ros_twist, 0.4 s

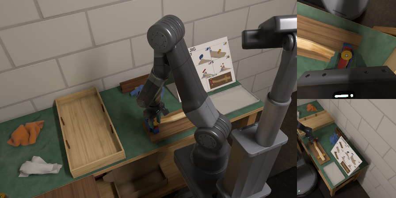R 358 143 89, 0 0 -100, -42 91 -1, 40. Base. Camera -489 429 1050, 72 -22 -66, -36 -93 -7

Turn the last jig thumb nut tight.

twist: {linear: {x: 0.001, y: -0.001, z: 0.000}, angular: {x: 0.00, y: 0.00, z: 0.01}}
gripper: {position: 0.000}
cmd_vel: {linear: {x: 0.000, y: 0.000}, angular: {z: 0.000}}
